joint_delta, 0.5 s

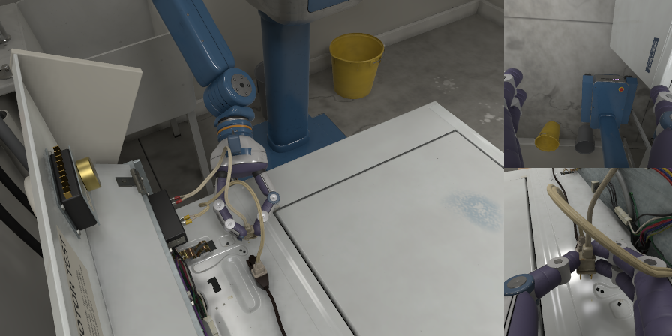R joints 147 44 100 17 28 38, 697 -500 65, 85 -30 -44, -32 -95 2, 10, tips 0 -15 144, 12 10 146, -12 13 146. L joints 133 0 38 0 -94 90, 666 225 198, 1 0 -100, 0 -100 0, 126, tips 0 75 145, 12 -74 147, -12 -74 147. Torso joints 641. Camera 1080 -624 628, -64 24 -73, 43 90 -9

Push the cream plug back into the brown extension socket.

R435558439045514783490t500536477i500471483m500469483
